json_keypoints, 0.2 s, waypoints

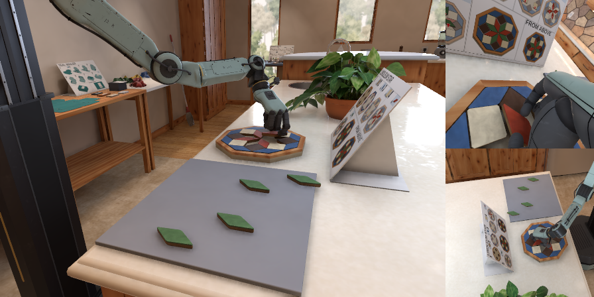R 666 317 956, 0 0 -100, 60 -80 0, 19, tips 23 30 129, 23 81 131, 8 55 76, -13 51 67. Base. Camera 692 -722 1297, -20 91 -36, 98 20 -3
{"arm": {"points": [665.9, 316.8, 1076.5, 654.4, 332.5, 956.4, 677.9, 301.1, 956.5], "thumb": [22.8, 29.6, 129.2], "index": [22.9, 81.4, 130.8], "middle": [7.9, 54.6, 75.7], "ring": [-13.5, 51.4, 67.3]}, "base": [0.0, 0.0, 0.000]}

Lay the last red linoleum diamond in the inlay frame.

{"arm": {"points": [666.1, 313.9, 1069.3, 659.0, 323.6, 949.3, 672.9, 304.7, 949.3], "thumb": [23.2, 35.7, 126.9], "index": [23.9, 74.7, 128.6], "middle": [7.9, 53.8, 76.3], "ring": [-13.5, 51.0, 67.5]}, "base": [0.0, 0.0, -0.001]}
